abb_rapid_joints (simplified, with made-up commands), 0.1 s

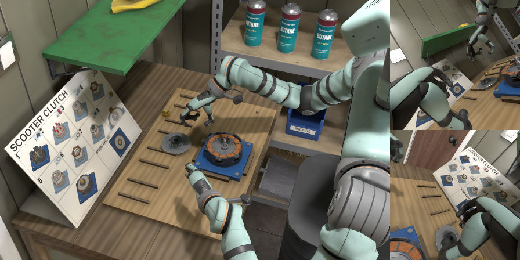R joints 29 26 -12 112 70 -97 38, 497 -136 140, 3 18 -98, 87 48 11, 32, tips 14 10 94, 13 71 96, 5 36 67. L joints 14 37 -36 122 25 -33 43, 430 52 116, 36 -54 -76, -72 36 -60, 33, tips 13 -8 92, 13 -70 92, 6 -37 62. Torso joints 277. Base. Camera 155 795 1043, 26 -69 -68, -94 -35 0
T_ROB_R: MoveAbsJ [29.5,26.0,-12.4,111.7,70.0,-96.6,37.7], v10, fine, tool0;
T_ROB_R: g_MoveTo 31.7;
T_ROB_R: Set_thumb [13.7,9.5,93.8];
T_ROB_R: Set_index [13.0,71.3,96.0];
T_ROB_R: Set_middle [5.2,36.5,67.1];
T_ROB_L: MoveAbsJ [13.8,36.7,-35.7,122.2,24.9,-33.3,42.9], v10, fine, tool0;
T_ROB_L: g_MoveTo 32.9;
T_ROB_L: Set_thumb [13.1,-7.9,91.8];
T_ROB_L: Set_index [13.1,-70.3,92.3];
T_ROB_L: Set_middle [5.5,-36.5,62.0];
Set_torso [276.8];
Set_base [0.0,0.0,0.0];

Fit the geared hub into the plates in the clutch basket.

T_ROB_R: g_MoveTo 71.6;
T_ROB_R: Set_thumb [12.7,-8.5,103.8];
T_ROB_R: Set_index [18.0,88.3,104.0];
T_ROB_R: Set_middle [5.2,80.5,105.1];
T_ROB_L: g_MoveTo 33.1;
T_ROB_L: Set_thumb [13.1,-7.1,91.8];
T_ROB_L: Set_index [13.0,-69.8,92.4];
T_ROB_L: Set_middle [5.5,-36.5,62.1];
Set_base [0.0,-0.1,0.0];
